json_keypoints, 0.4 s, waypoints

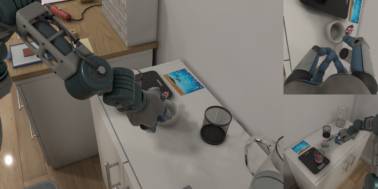R 616 -136 96, 51 22 -83, 72 -63 28, 0, tips 0 -8 157, 62 0 162, 0 9 158, 8 0 142. Camera 344 -627 709, 30 67 -68, 92 -40 1
{"arm": {"points": [554.5, -163.0, 195.8, 609.0, -130.1, 93.6, 623.4, -142.7, 99.2], "thumb": [0.0, -8.5, 157.2], "index": [61.9, 0.0, 162.3], "middle": [0.0, 9.1, 157.6], "ring": [8.4, 0.0, 141.7]}}

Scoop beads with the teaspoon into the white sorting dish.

{"arm": {"points": [571.7, -155.6, 184.3, 611.2, -139.4, 71.7, 626.6, -151.6, 77.2], "thumb": [0.0, -3.4, 154.6], "index": [62.1, 0.0, 162.4], "middle": [0.0, 2.4, 154.2], "ring": [2.8, 0.0, 146.3]}}
